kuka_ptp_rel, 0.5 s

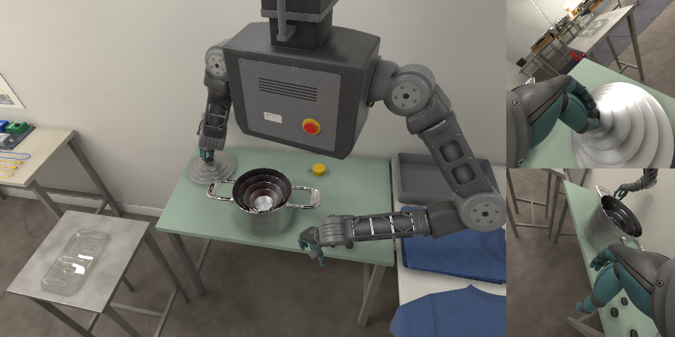R joints -17 48 -105 115 -53 -57 58, -141 -95 151, -7 -15 -99, 46 87 -17, 79, tips 15 0 124, 21 93 125, 4 94 126, -12 94 122. L joints -9 17 28 72 0 -104 146, 183 563 81, 0 0 -100, 100 -2 0, 23, tips 15 -28 124, 23 -65 125, 6 -67 125, -10 -41 58. Torso joints 622. Base. Camera -692 -292 1171, 58 40 -71, 47 -87 -11

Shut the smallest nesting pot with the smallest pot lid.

R: PTP_REL {A1 0.01, A2 0.03, A3 0.00, A4 0.07, A5 0.01, A6 -0.02, A7 -0.04}
R: GRIP(78.6)
L: PTP_REL {A1 -20.56, A2 8.92, A3 -17.94, A4 17.84, A5 -4.10, A6 22.94, A7 -26.35}
L: GRIP(7.0)
L: SET_thumb({thumb_x 1.0, thumb_y -8.1, thumb_z -5.1})
L: SET_index({index_x -0.1, index_y 4.6, index_z -2.7})
L: SET_middle({middle_x 0.1, middle_y 4.9, middle_z -3.0})
L: SET_ring({ring_x 0.0, ring_y -1.1, ring_z -1.0})
